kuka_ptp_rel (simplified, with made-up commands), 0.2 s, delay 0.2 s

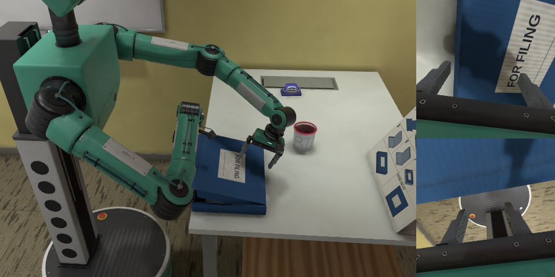R joints 59 17 -83 113 71 -98 93, 379 21 92, -17 0 -99, -1 -100 0, 60. L joints 79 7 -100 50 105 -91 -49, 654 48 78, -40 0 -92, -92 0 40, 110. Torso joints 624. Base. Camera 591 -1124 1030, -8 80 -59, 100 8 -2

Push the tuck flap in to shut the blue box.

R: PTP_REL {A1 0.27, A2 -0.02, A3 0.25, A4 -1.68, A5 0.13, A6 0.29, A7 -1.64}
L: PTP_REL {A1 -0.11, A2 0.00, A3 0.03, A4 0.10, A5 -0.11, A6 0.08, A7 0.11}
